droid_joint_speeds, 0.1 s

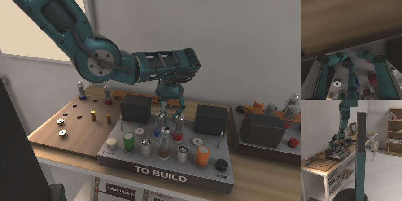R joints 71 25 61 39 -86 86, 284 -393 87, -1 -2 -100, -94 -33 1, 31, tips 0 -22 152, 20 12 152, -23 13 154. Torso joints 835. Base. Camera -250 -204 497, 83 -19 -52, -21 -98 2

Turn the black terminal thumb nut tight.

[0.03, -0.15, 0.21, 0.01, -0.08, 0.02, 0.80, 0.000, 0.000, 0.000, 0.000, 0.000, 0.000, 0.001, -0.004, -0.009, 0.000, 0.000, 0.000, 0.02]
